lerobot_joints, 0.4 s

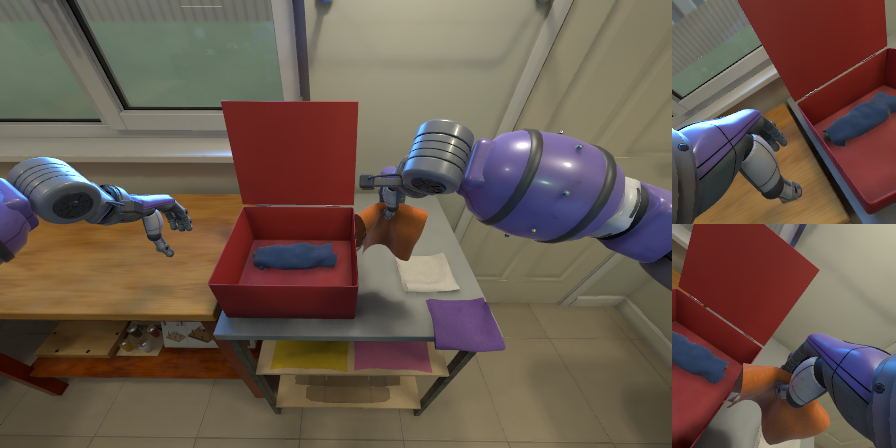R joints 82 42 -75 116 42 -84 70, 487 -105 1113, 9 0 -100, 100 1 9, 0, tips 16 42 122, 21 57 125, 4 57 124, -12 52 122. L joints 75 75 -77 105 65 -51 38, 472 340 1055, 0 -8 -100, -100 1 0, 60, tips 15 -10 124, 21 -85 126, 4 -84 125, -13 -85 121. Torso joints 541. Base. Head 0 42. Camera 85 0 1442, 74 0 -67, 0 -100 0
{"right_j1.pos": 82.0, "right_j2.pos": 42.4, "right_j3.pos": -75.2, "right_j4.pos": 115.8, "right_j5.pos": 42.3, "right_j6.pos": -83.9, "right_j7.pos": 69.8, "right_grip.pos": 0, "right_thumb_x.pos": 16.0, "right_thumb_y.pos": 41.5, "right_thumb_z.pos": 122.4, "right_index_x.pos": 21.4, "right_index_y.pos": 56.5, "right_index_z.pos": 125.0, "right_middle_x.pos": 4.4, "right_middle_y.pos": 56.9, "right_middle_z.pos": 124.2, "right_ring_x.pos": -12.5, "right_ring_y.pos": 52.3, "right_ring_z.pos": 121.9, "left_j1.pos": 75.5, "left_j2.pos": 75.4, "left_j3.pos": -76.7, "left_j4.pos": 105.1, "left_j5.pos": 65.2, "left_j6.pos": -50.5, "left_j7.pos": 37.8, "left_grip.pos": 62, "left_thumb_x.pos": 14.9, "left_thumb_y.pos": -9.6, "left_thumb_z.pos": 124.4, "left_index_x.pos": 20.9, "left_index_y.pos": -84.6, "left_index_z.pos": 125.8, "left_middle_x.pos": 3.9, "left_middle_y.pos": -84.2, "left_middle_z.pos": 125.2, "left_ring_x.pos": -12.7, "left_ring_y.pos": -85.1, "left_ring_z.pos": 121.3, "t1.pos": 541.0, "forward.pos": 0.0, "left.pos": 0.0, "turn_left.pos": 0.0, "pan.pos": -0.1, "tilt.pos": 41.9}

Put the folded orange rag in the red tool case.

{"right_j1.pos": 86.4, "right_j2.pos": 31.0, "right_j3.pos": -75.3, "right_j4.pos": 107.2, "right_j5.pos": 48.5, "right_j6.pos": -89.6, "right_j7.pos": 70.5, "right_grip.pos": 0, "right_thumb_x.pos": 16.7, "right_thumb_y.pos": 54.1, "right_thumb_z.pos": 117.4, "right_index_x.pos": 20.6, "right_index_y.pos": 47.3, "right_index_z.pos": 121.6, "right_middle_x.pos": 3.8, "right_middle_y.pos": 54.0, "right_middle_z.pos": 123.3, "right_ring_x.pos": -12.4, "right_ring_y.pos": 52.8, "right_ring_z.pos": 121.7, "left_j1.pos": 75.6, "left_j2.pos": 75.5, "left_j3.pos": -76.6, "left_j4.pos": 105.2, "left_j5.pos": 65.2, "left_j6.pos": -50.6, "left_j7.pos": 37.8, "left_grip.pos": 62, "left_thumb_x.pos": 15.1, "left_thumb_y.pos": -9.1, "left_thumb_z.pos": 124.4, "left_index_x.pos": 20.9, "left_index_y.pos": -84.4, "left_index_z.pos": 125.8, "left_middle_x.pos": 3.8, "left_middle_y.pos": -84.0, "left_middle_z.pos": 125.2, "left_ring_x.pos": -12.7, "left_ring_y.pos": -85.0, "left_ring_z.pos": 121.3, "t1.pos": 540.4, "forward.pos": 0.2, "left.pos": -0.1, "turn_left.pos": 0.0, "pan.pos": -0.1, "tilt.pos": 41.9}
